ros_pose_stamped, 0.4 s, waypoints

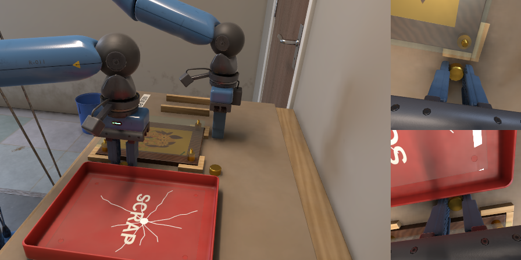R 440 -120 33, 0 0 -100, -100 1 0, 24. L 621 68 34, 0 0 -100, 1 100 0, 24. Base. Camera 622 -622 401, -8 88 -47, 99 11 5
right_pose: {position: {x: 0.4395, y: -0.1203, z: 0.0331}, orientation: {x: 0.705, y: -0.709, z: 0.000, w: 0.003}}
right_gripper: {position: 0.0236}
left_pose: {position: {x: 0.6212, y: 0.0678, z: 0.0339}, orientation: {x: 0.005, y: 1.000, z: -0.001, w: 0.001}}
left_gripper: {position: 0.0236}
base: {forward: 0.0000, left: 0.0000, turn_left: 0.000}

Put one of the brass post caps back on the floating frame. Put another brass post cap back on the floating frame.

right_pose: {position: {x: 0.4374, y: -0.1186, z: 0.0740}, orientation: {x: 0.725, y: -0.689, z: 0.000, w: 0.002}}
right_gripper: {position: 0.0155}
left_pose: {position: {x: 0.6165, y: 0.0682, z: 0.0802}, orientation: {x: -0.114, y: 0.993, z: -0.001, w: 0.001}}
left_gripper: {position: 0.0147}
base: {forward: -0.0001, left: 0.0001, turn_left: 0.000}
